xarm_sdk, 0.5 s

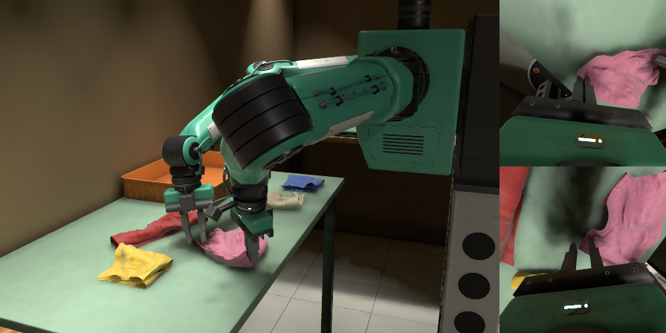R 494 242 33, -14 0 -99, -93 -34 13, 24. L 334 288 35, 6 -21 -98, 74 -65 18, 2. Base. Camera -22 1191 489, 36 -90 -26, -93 -37 -1
right.set_servo_cartesian([494.3, 241.5, 33.4, 172.7, 2.9, -70.4])
right.set_gripper_position(182)
left.set_servo_cartesian([333.7, 287.6, 34.5, 169.5, 6.6, 47.3])
left.set_gripper_position(14)
base.move(0.0, 0.0, 0.0)

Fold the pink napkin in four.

right.set_servo_cartesian([493.9, 241.5, 25.6, 172.8, 3.0, -70.4])
left.set_servo_cartesian([333.8, 287.8, 34.8, 169.5, 6.6, 47.2])
left.set_gripper_position(26)
